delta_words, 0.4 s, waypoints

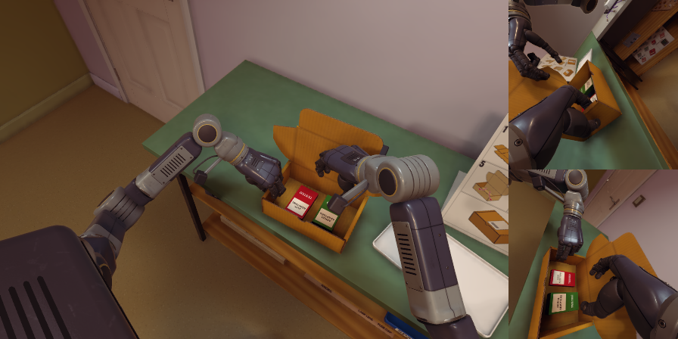R 155 612 416, 3 99 16, -48 -12 87, 56, tips 15 11 124, 24 82 125, 6 82 125, -10 40 63, -21 39 57. L 19 732 472, 28 96 6, -83 21 52, 3, tips 14 -39 124, 20 -57 125, 8 -57 125, -10 -40 62, -21 -39 57. Base. Camera 1598, -3 80 60, 100 3 0

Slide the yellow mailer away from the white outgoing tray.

R left 1 up 5 cw 3 tipleft 1 open 1t500500500i500500500m500500500r500500503l500500502 L right 0 tipaway 0 close 3t506463479i499521491m497520489r500500496l500499496 B500500500
